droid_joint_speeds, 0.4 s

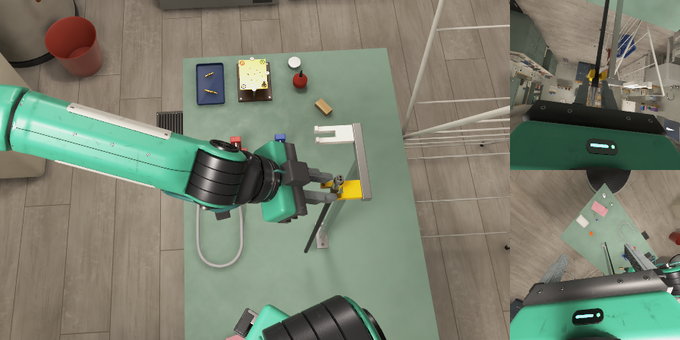R joints 152 48 -118 110 -46 98 -125, 436 -248 1523, 0 0 -100, 0 100 0, 110. L joints 113 8 -112 86 -100 28 -136, 687 -174 1350, 50 -62 -61, 78 63 -1, 23. Torso joints 864. Camera 417 -208 2090, 30 18 -94, 51 -86 0

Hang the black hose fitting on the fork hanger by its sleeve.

[0.00, 0.00, 0.00, 0.00, 0.00, 0.00, 0.00, 0.00, -0.02, -0.01, 0.00, -0.02, 0.00, -0.01, -0.01, 0.79, 0.000]
